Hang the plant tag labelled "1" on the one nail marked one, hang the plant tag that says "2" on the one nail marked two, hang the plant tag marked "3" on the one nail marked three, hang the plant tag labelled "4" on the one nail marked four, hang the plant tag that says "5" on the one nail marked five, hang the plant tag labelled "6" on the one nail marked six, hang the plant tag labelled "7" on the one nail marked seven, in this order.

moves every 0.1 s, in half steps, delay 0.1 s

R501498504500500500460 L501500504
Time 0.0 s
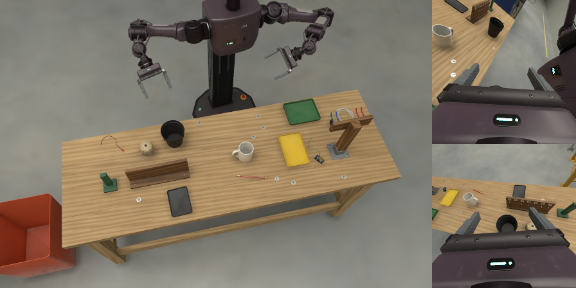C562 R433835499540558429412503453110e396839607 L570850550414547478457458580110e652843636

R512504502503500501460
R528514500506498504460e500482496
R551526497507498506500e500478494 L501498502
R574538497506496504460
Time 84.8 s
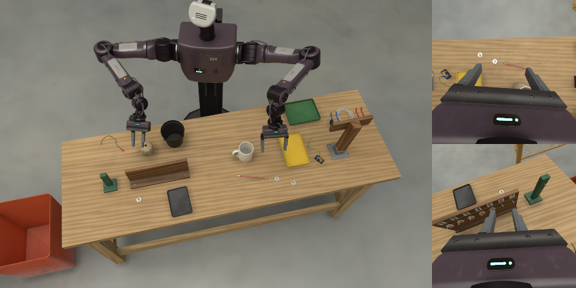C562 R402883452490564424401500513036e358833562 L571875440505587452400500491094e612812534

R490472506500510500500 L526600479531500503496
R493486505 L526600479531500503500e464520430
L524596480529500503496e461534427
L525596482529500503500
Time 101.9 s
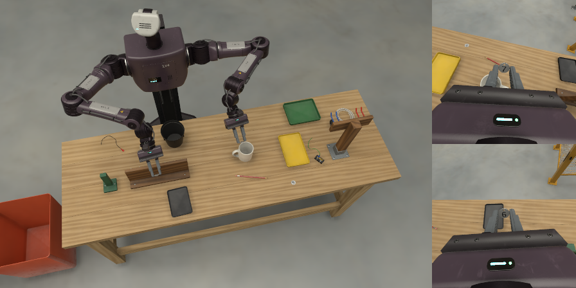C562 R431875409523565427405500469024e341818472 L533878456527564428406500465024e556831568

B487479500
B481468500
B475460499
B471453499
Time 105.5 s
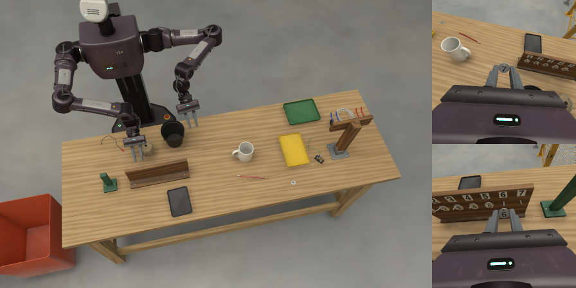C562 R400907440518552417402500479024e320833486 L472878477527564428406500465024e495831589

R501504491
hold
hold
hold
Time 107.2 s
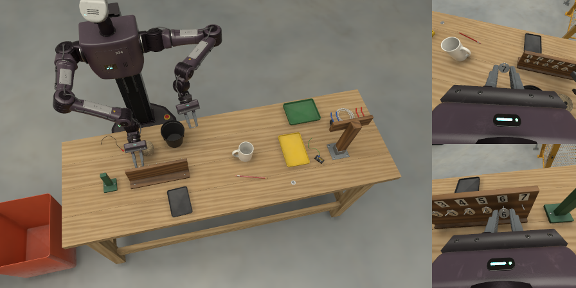C562 R401910436518552416402500479024e321833486 L472878477527564428406500465024e495831590

R501504491
R501502491500500500515
R499500496500500500512
hold
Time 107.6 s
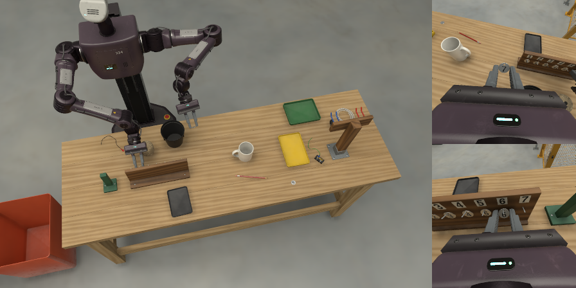C562 R402911433518552417402500479024e322833487 L472878477527564428406500465024e495831590

hold
hold
hold
hold
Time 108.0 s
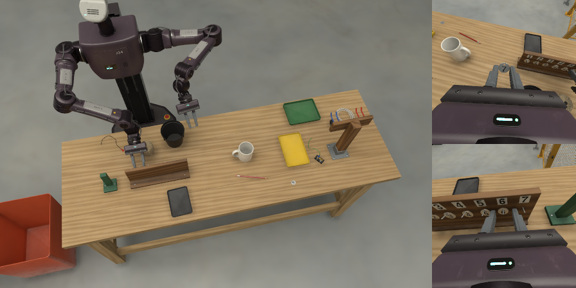C562 R402911433518552417402500479036e322833487 L472878477527564428406500465024e495831590

hold
R494488517 L479504495
R488478535504500500500 L456510487500502500500
R470468549513502501500 L432518480
R449462550519504503500e462484496 L412526472500504500500
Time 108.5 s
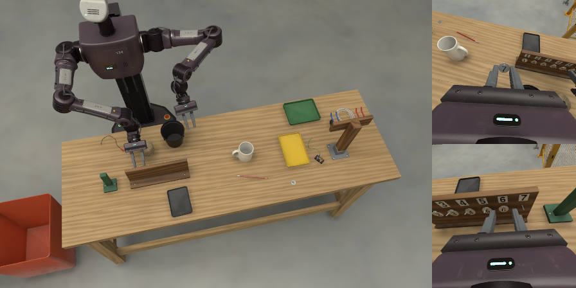C562 R401909437518553417402500479036e320833486 L468880476526564428406500466024e495829585

R424464532517504504500 L401530468500506500500
R406468511514504503500 L401530468e467474378
R397470500510506503500 L399530469500504500500e454474378
R396468498503506501500 L399528469500506500500
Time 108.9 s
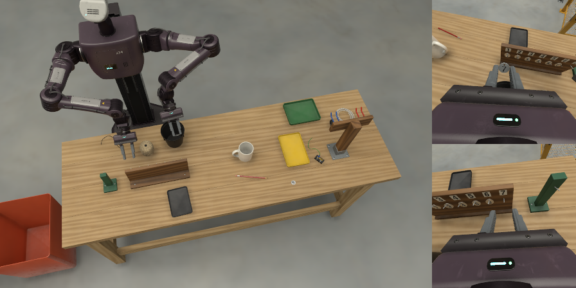C562 R386901444515563424402500481036e306828486 L448886469524564427405500468024e491823562

R398468497500504500500 L402528470
R399470499500504500500 L402528470500504500500
R399470499500506500500 L399530469500506500500
R398468497 L401530468
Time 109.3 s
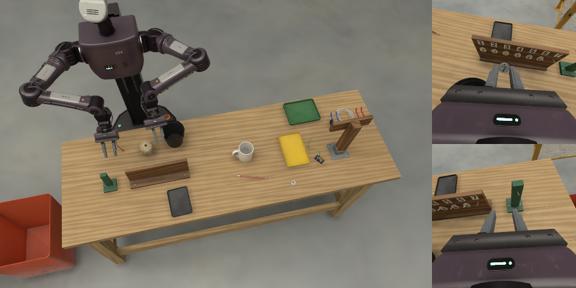C562 R364895443512564424401500484036e284824491 L426893461522564427404500472024e477822537

R400468497501504502500 L402530470497504499500e412516425
R400468498500504500500 L402528470492506497500e410518435
R402468498500504500500 L405526467483506496500
R402468498500506500500 L411524464474504495500
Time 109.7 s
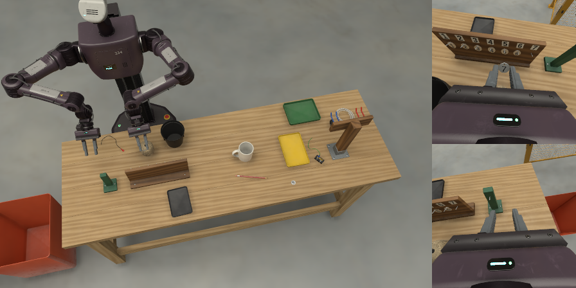C562 R341888442510564424401500487036e262824505 L405900454520562424403501475024e458826520

R405468499 L432524458472504494500
R411470498500504500500 L459526450476504494500
R425474500 L486520454484504498500
R442480499501504502500 L504514462489502500500
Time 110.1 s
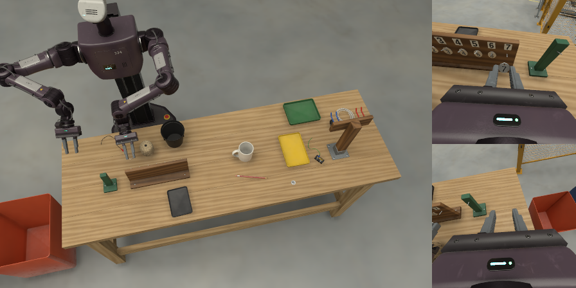C562 R320882441508564424400501491036e246828523 L389906444520547414403501478024e441833513

R461484500 L511510472
R475490501 L510508481497500499500
L507502491
R496496501
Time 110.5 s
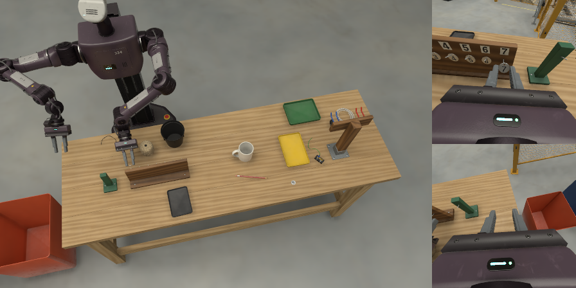C562 R310879441506565424400500492036e241831532 L389909437520542412402500478024e438832512

hold
R501498504 L503500503
hold
hold
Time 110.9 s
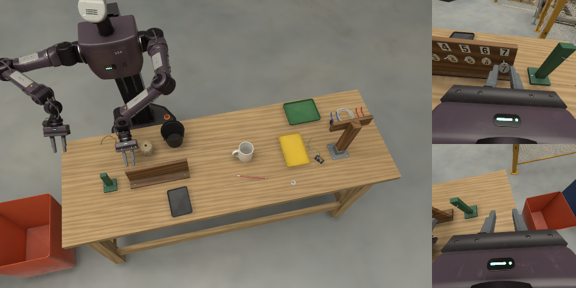C562 R309878441506565424400500492036e241831533 L389909436520542411402500478024e438832512

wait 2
R503498503 L501498504
R506496504
hold
L503498503
